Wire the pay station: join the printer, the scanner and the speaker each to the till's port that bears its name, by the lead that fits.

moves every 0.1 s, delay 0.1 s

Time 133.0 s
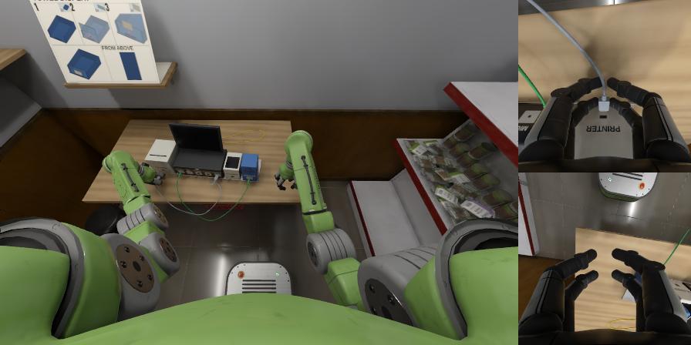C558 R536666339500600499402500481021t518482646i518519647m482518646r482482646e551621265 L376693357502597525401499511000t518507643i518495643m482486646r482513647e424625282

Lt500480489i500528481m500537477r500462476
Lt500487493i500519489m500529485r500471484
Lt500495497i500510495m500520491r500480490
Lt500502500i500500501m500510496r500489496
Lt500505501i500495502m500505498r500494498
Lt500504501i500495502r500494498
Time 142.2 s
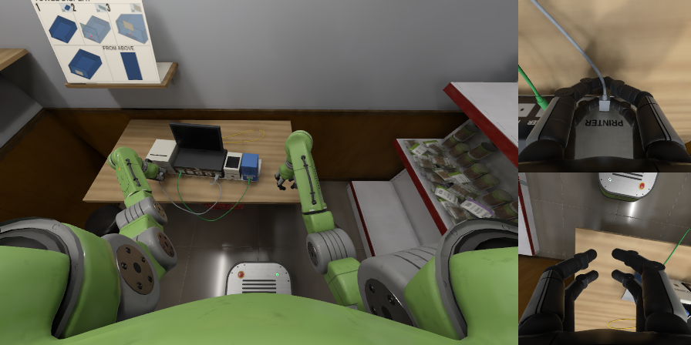C557 R536666339500600500402500481021t518482646i518519647m482518646r482482646e551622267 L377694364502596527401499511000t519503646i518494645m482487646r482513646e423623287

hold
hold
hold
L501497502
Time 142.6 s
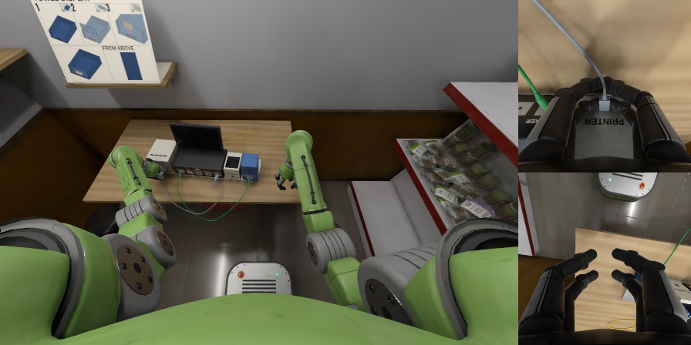C558 R536666339500600500402500481021t518482646i518519647m482518646r482482646e551622266 L377694365502596527401499511000t519503646i518494645m482487646r482513646e423622287

L501497499
L501498498
L501498497
L501498497
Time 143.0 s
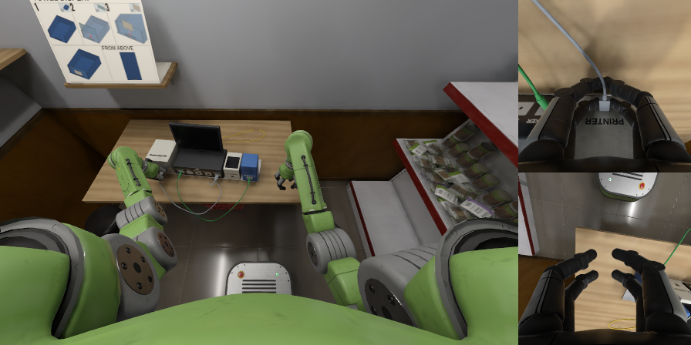C558 R536666339500600499402500481021t518482646i518519647m482518646r482482646e551622265 L377693363502596528401499510000t519503646i518494645m482487646r482513646e424623285

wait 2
Lt500477484i500534476m500538476r500464477
Lt500491494i500517490m500522489r500479490
Lt500509500i500495499m500501498r500498499
Lt500516501i500486501m500493500r500506501
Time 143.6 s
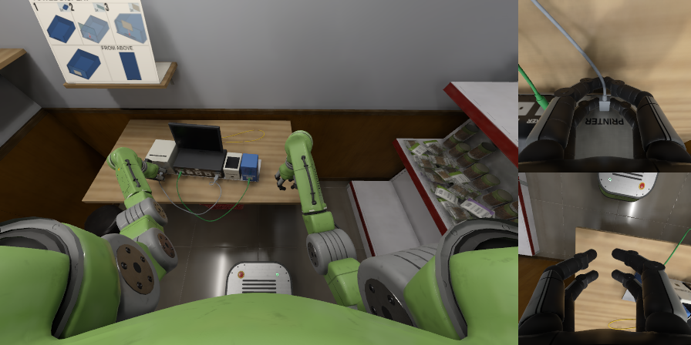C558 R536666339500600499402500481021t518482646i518519647m482518646r482482646e551622265 L377693363502596528401499510000t519506645i518494645m482487646r482514646e423623285

Li500486502m500493500r500506501
Lt500509501m500493500r500506500
Lm500497500r500503500
Lr500501500
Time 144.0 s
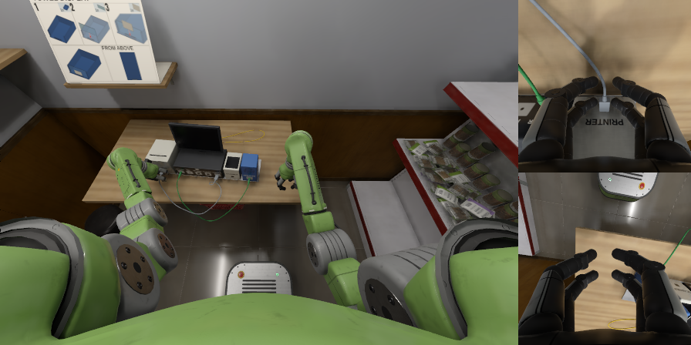C558 R536666339500600500402500481021t518482646i518519647m482518646r482482646e551622265 L377693363502596528401499511022t519519646i518482646m482480646r482520647e423623285

L502492497m500501500r500499500
L504480491
L512469485499500500500
L524465478498500500500
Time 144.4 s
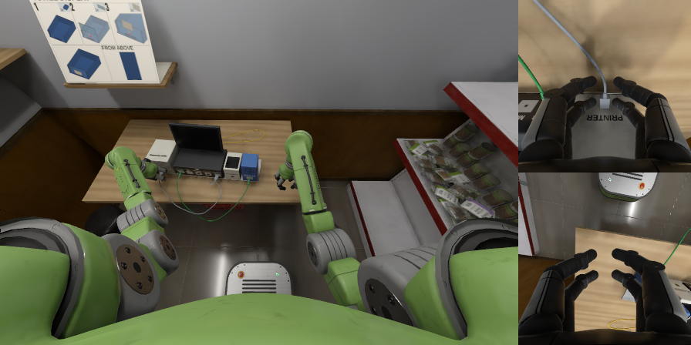C558 R536666339500600499402500481021t518482646i518519647m482518646r482482646e551621265 L379687360502596528401499510023t519519646i518481647m482480646r482520647e426625281

L539470479494500500500
L552482485489500500500
L560491493485500501500
L563496497484500501500
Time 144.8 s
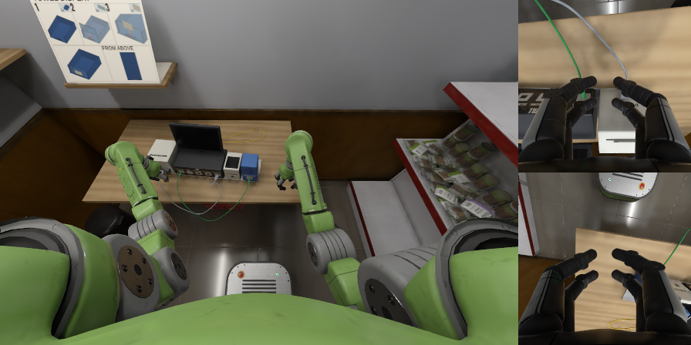C558 R536666339500600500402500481021t518482646i518519647m482518646r482482646e551622266 L397678354500599516401498510023t519519646i518481647m482480646r482520647e436626278

L563497498484500501500
L564498497483501500500
L564499497484501500500
L563500498486500501500
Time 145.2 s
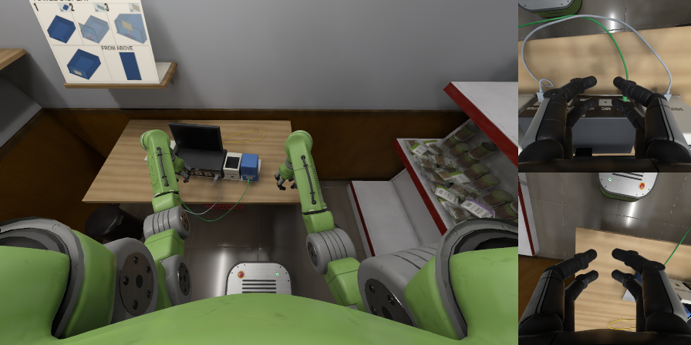C558 R536666339500600499402500481021t518482646i518519647m482518646r482482646e551621265 L423678353498600494401499511023t519519646i518481647m482480646r482520647e445622282

L559503499489500501500
L553506501493500500500
L544509502
L534508502499500499500
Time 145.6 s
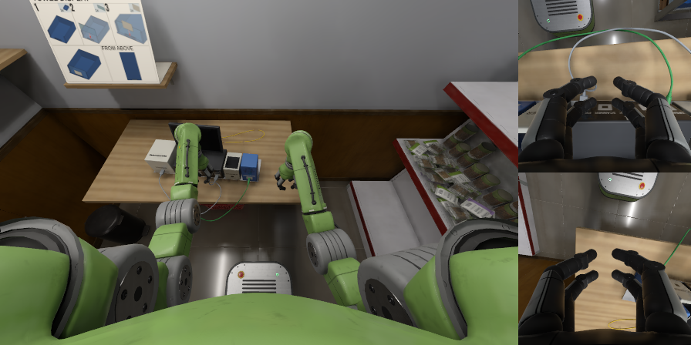C558 R536666339500600499402500481021t518482646i518519647m482518646r482482646e551622265 L444680353497599483401499511023t519519646i518481647m482480646r482520647e453619287

L522505501
L510502499
hold
hold
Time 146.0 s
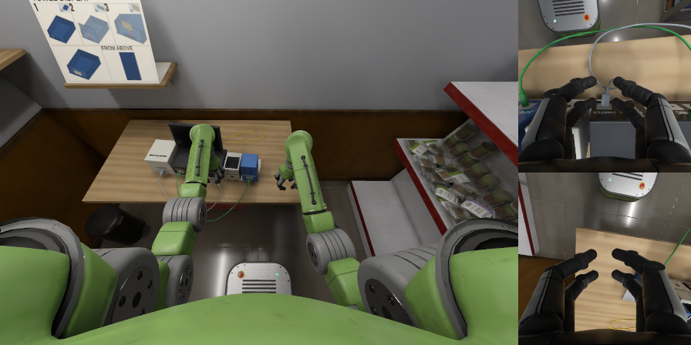C558 R536666339500600499402500481021t518482646i518519647m482518646r482482646e551621265 L450681354497598483401499511023t519519646i518481647m482480646r482520647e455619287

hold
hold
hold
L500500500
hold
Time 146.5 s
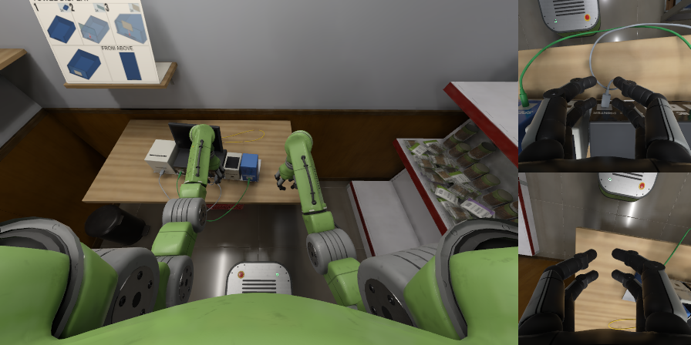C558 R536666339500600499402500481021t518482646i518519647m482518646r482482646e551622265 L450682354498598483401499511023t519519646i518481647m482480646r482520647e455619287

hold
hold
L498506501
L497513503499500500500
L498517503
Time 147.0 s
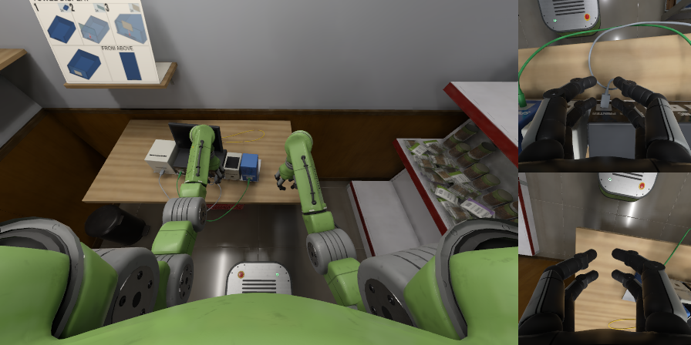C558 R536666339500600500402500481021t518482646i518519647m482518646r482482646e551622265 L449685355498598482401500511023t519519646i518481647m482480646r482520647e454620289

Re500499501 L499516503e500507506
L500513501
L500508500
L500504499
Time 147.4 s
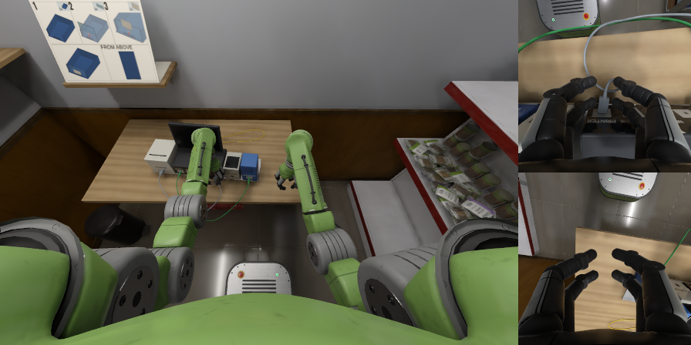C558 R536665339500600499402500481021t518482646i518519647m482518646r482482646e551621265 L449690356498598482401500511023t519519646i518481647m482480646r482520647e454621290

hold
hold
hold
L501499499t500498500i500503500m500502500r500497500
L502499499t500496500i500505500m500504500r500495500
